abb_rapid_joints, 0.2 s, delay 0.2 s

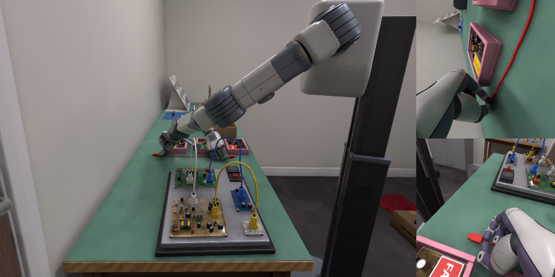R joints 44 19 -70 59 96 -86 -71, 402 -85 -4, -46 -17 -87, -34 94 0, 0, tips 18 36 105, 19 53 107, 6 43 68, -10 40 61, -21 40 55. L joints 51 13 -82 53 35 -14 -25, 689 8 14, 64 12 -76, -23 97 -4, 0, tips 15 -40 124, 16 -56 126, 6 -44 66, -10 -41 58, -21 -40 53. Torso joints 791. Base. Camera 148 1011 442, 29 -91 -30, -95 -31 3
T_ROB_R: MoveAbsJ [43.8,19.5,-70.5,59.1,95.8,-85.7,-70.9], vmax, fine, tool0;
T_ROB_R: g_MoveTo 0.0;
T_ROB_R: Set_thumb [18.0,36.1,105.5];
T_ROB_R: Set_index [19.4,52.6,107.3];
T_ROB_R: Set_middle [6.4,43.2,68.1];
T_ROB_R: Set_ring [-9.8,40.4,60.7];
T_ROB_R: Set_little [-21.0,39.7,54.7];
T_ROB_L: MoveAbsJ [51.2,12.7,-82.4,53.3,34.7,-14.1,-24.6], vmax, fine, tool0;
T_ROB_L: g_MoveTo 0.0;
T_ROB_L: Set_thumb [14.8,-40.1,124.4];
T_ROB_L: Set_index [16.2,-55.9,126.5];
T_ROB_L: Set_middle [6.4,-43.8,65.7];
T_ROB_L: Set_ring [-9.7,-40.8,58.2];
T_ROB_L: Set_little [-21.2,-39.6,53.0];
Set_torso [790.9];
Set_base [0.0,0.0,0.0];

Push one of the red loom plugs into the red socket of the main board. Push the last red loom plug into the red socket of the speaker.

T_ROB_R: MoveAbsJ [43.7,19.7,-70.4,59.8,95.9,-85.8,-70.4], vmax, fine, tool0;
T_ROB_R: Set_thumb [18.3,41.7,103.3];
T_ROB_R: Set_index [20.2,47.9,104.9];
T_ROB_R: Set_middle [6.4,43.7,64.2];
T_ROB_R: Set_ring [-9.7,41.5,57.0];
T_ROB_R: Set_little [-21.1,40.6,52.4];
T_ROB_L: MoveAbsJ [51.2,13.2,-82.3,54.1,34.7,-14.8,-24.4], vmax, fine, tool0;
T_ROB_L: Set_thumb [16.2,-53.1,119.7];
T_ROB_L: Set_index [18.8,-40.2,120.6];
T_ROB_L: Set_middle [6.4,-44.8,63.3];
T_ROB_L: Set_ring [-10.6,-42.3,56.1];
T_ROB_L: Set_little [-21.1,-40.4,52.0];
